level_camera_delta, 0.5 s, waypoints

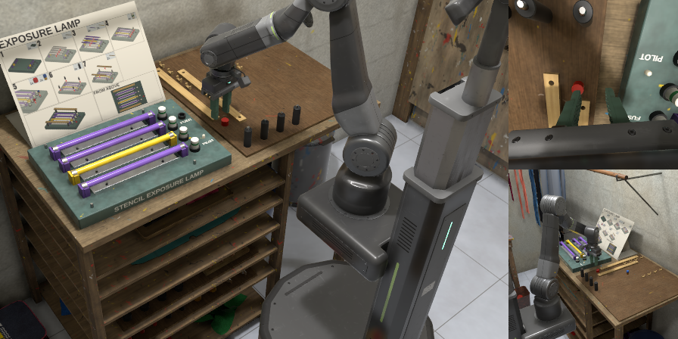R -41 1062 1471, -2 100 0, -66 -1 -75, 34. Base. Camera 1135, 3 65 76, 100 -5 0

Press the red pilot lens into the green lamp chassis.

R512508526499520497500 B500500500
